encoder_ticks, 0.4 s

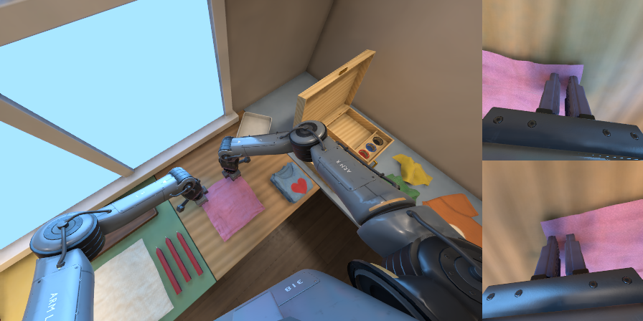R joints 67 14 -108 68 -61 -12 41, 476 -93 14, -1 0 -100, -97 -23 1, 13. L joints 70 17 -115 81 -57 -14 77, 430 94 14, 0 0 -100, 97 23 0, 14. Torso joints 516. Base. Head -25 67. Camera 213 -24 846, 36 -17 -92, -42 -91 0
2815,2212,824,2826,1357,1914,2515,13,2848,2243,745,2968,1397,1890,2923,14,516,0,0,2048,1768,2806

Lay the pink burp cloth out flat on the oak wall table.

2822,2218,829,2843,1348,1907,2525,14,2855,2249,751,2981,1388,1889,2928,14,516,0,0,2048,1768,2806
